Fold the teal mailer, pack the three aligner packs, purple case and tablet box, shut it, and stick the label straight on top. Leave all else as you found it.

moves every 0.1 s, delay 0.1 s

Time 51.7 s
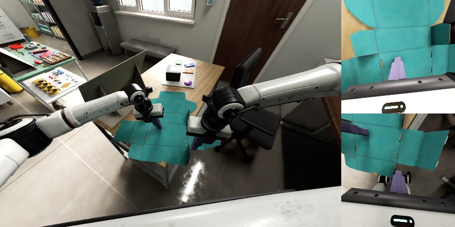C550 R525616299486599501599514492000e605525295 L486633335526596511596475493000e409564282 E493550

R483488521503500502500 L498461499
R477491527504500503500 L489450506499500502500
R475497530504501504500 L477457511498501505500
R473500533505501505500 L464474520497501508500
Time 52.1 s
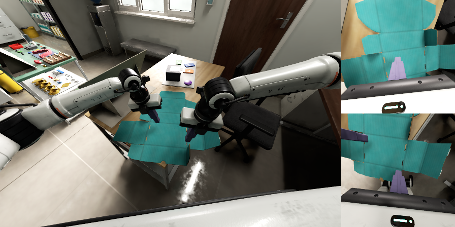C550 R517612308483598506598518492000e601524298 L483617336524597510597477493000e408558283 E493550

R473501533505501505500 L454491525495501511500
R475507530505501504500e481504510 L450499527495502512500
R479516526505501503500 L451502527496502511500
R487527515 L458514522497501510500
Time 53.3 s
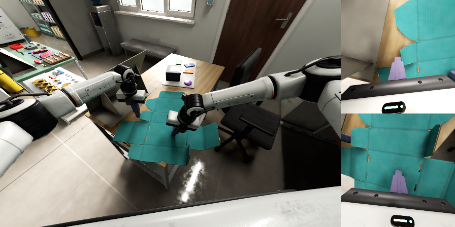C550 R503632325475596515596526493000e588537305 L454630353500600500600500490000e416554288 E493550

L511486500499500493500
L517483499499500491500
L524484498499500490500
L531488498499500489500
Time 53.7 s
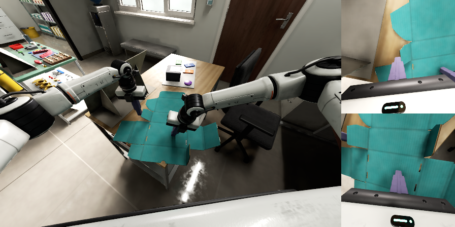C550 R504633325475596515596526493000e588538305 L457625353506600499599494491000e415552288 E493550

L535495497499500489500
L534500498499500488500
L531506498498500488500
L527513498499500489500
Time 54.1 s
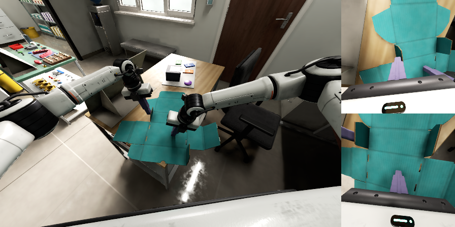C550 R503633325475596515596526493000e588538305 L472621351525597498596475491000e417554289 E493550

L524518498499500490500
L518520499499500493500
L512520500
L506514500500500499500
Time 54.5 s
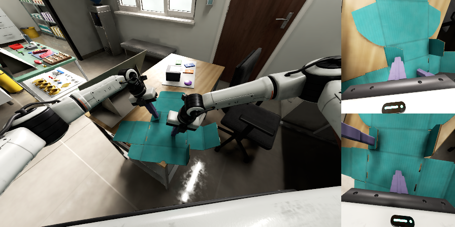C550 R503633325475596514596526493000e588537305 L482629350536593496593464491000e420560288 E493550

L501505500500500500500
L492485501500500504500e497494502
L482468503501500510500
L469463505502500515500
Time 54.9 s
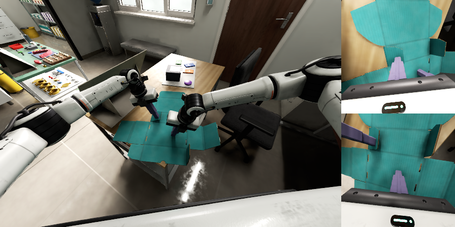C550 R503632325475596514596526493000e588537305 L480626350532595497594467491000e421560288 E493550

L462470504501500517500
L473483503500500512500
hold
hold
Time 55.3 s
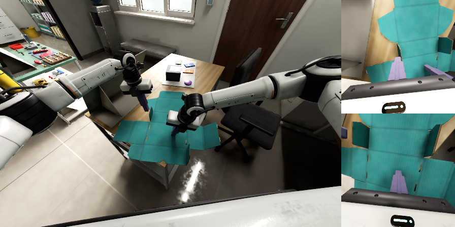C550 R503632325475596515596526493000e588537305 L469615352514599499599486491000e418550290 E493550

hold
hold
hold
hold
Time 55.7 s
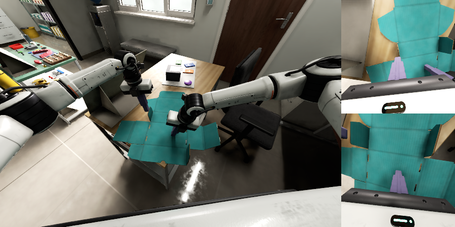C550 R503632325475596514596526493000e588537305 L469615351514599498599486491000e418550290 E493550

hold
L500502501
hold
L499501501
hold
L497500499501500500500
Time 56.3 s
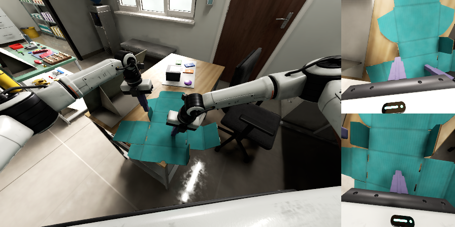C550 R503632325475596514596526493000e588537305 L468615351514599498599486490000e418550290 E493550

L485500489505500502500
L471499478508499504500
L461498471510499505500
L458498468511499506500
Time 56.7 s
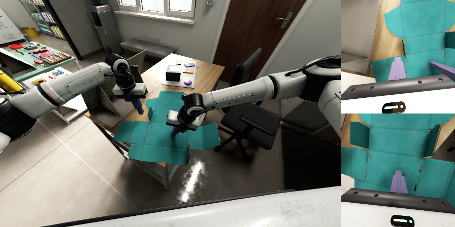C550 R503632325475596514596526493000e588537305 L460615345509599508599491490000e407551285 E493550

L456503470510499505500
L453509477507500504500
L451516486504500502500
L452521494
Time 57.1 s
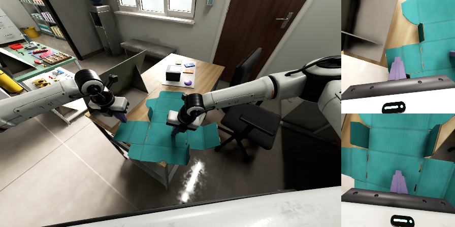C550 R503632325475596515596526493000e588537305 L440617333502598522600500490000e386551269 E493550

L461527498
L473533500
L486530500
L495521500
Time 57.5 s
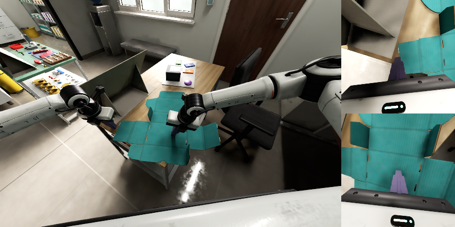C550 R503632325475596514596526493000e588537305 L425629332502597522600500490000e378553259 E493550

L502512501
L507505501
L507500500
L505497500
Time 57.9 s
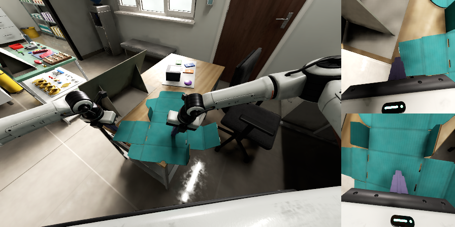C550 R503632325475596515596526493000e588537305 L426633332501597522600501491000e379555259 E493550

L505493500
L506489500
L508486500500501498500
L511482499499501496500
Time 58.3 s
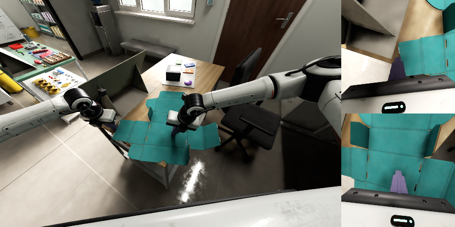C550 R504632325475596514596526493000e588537305 L426629332501597523600501491000e379554259 E493550

L517479499499501494500
L524479498499502493500
L532482497499502492500
L540488496499503491500
